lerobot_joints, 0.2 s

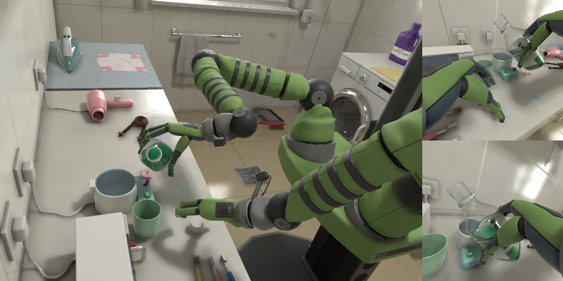R joints 27 75 75 123 34 -112 -61, 646 -76 130, 52 -1 -86, 71 -55 43, 83, tips 14 -5 146, 22 92 145, 6 93 145. L joints 4 29 5 132 -42 -28 38, 560 70 65, 4 -59 -81, -98 15 -15, 73, tips 15 3 145, 23 -85 144, 6 -85 143. Torso joints 458. Camera 822 614 704, -35 -75 -56, -94 32 15
{"right_j1.pos": 27.0, "right_j2.pos": 74.8, "right_j3.pos": 75.4, "right_j4.pos": 122.7, "right_j5.pos": 33.5, "right_j6.pos": -111.9, "right_j7.pos": -60.9, "right_grip.pos": 70, "right_thumb_x.pos": 14.2, "right_thumb_y.pos": -5.4, "right_thumb_z.pos": 145.6, "right_index_x.pos": 22.5, "right_index_y.pos": 92.3, "right_index_z.pos": 145.3, "right_middle_x.pos": 5.8, "right_middle_y.pos": 92.6, "right_middle_z.pos": 145.3, "left_j1.pos": 4.1, "left_j2.pos": 29.1, "left_j3.pos": 5.0, "left_j4.pos": 131.6, "left_j5.pos": -41.6, "left_j6.pos": -27.6, "left_j7.pos": 37.5, "left_grip.pos": 61, "left_thumb_x.pos": 14.7, "left_thumb_y.pos": 2.7, "left_thumb_z.pos": 144.7, "left_index_x.pos": 22.8, "left_index_y.pos": -84.8, "left_index_z.pos": 143.7, "left_middle_x.pos": 6.4, "left_middle_y.pos": -84.9, "left_middle_z.pos": 143.2, "t1.pos": 458.3}

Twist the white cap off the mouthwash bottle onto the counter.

{"right_j1.pos": 25.7, "right_j2.pos": 73.0, "right_j3.pos": 73.1, "right_j4.pos": 122.1, "right_j5.pos": 35.3, "right_j6.pos": -111.6, "right_j7.pos": -61.0, "right_grip.pos": 57, "right_thumb_x.pos": 14.3, "right_thumb_y.pos": 14.7, "right_thumb_z.pos": 148.6, "right_index_x.pos": 21.4, "right_index_y.pos": 67.4, "right_index_z.pos": 142.3, "right_middle_x.pos": 5.7, "right_middle_y.pos": 80.3, "right_middle_z.pos": 143.0, "left_j1.pos": 0.5, "left_j2.pos": 25.6, "left_j3.pos": 4.4, "left_j4.pos": 129.5, "left_j5.pos": -33.2, "left_j6.pos": -16.8, "left_j7.pos": 42.9, "left_grip.pos": 62, "left_thumb_x.pos": 14.8, "left_thumb_y.pos": 2.7, "left_thumb_z.pos": 144.7, "left_index_x.pos": 22.8, "left_index_y.pos": -84.9, "left_index_z.pos": 143.7, "left_middle_x.pos": 5.9, "left_middle_y.pos": -85.6, "left_middle_z.pos": 143.2, "t1.pos": 460.1}
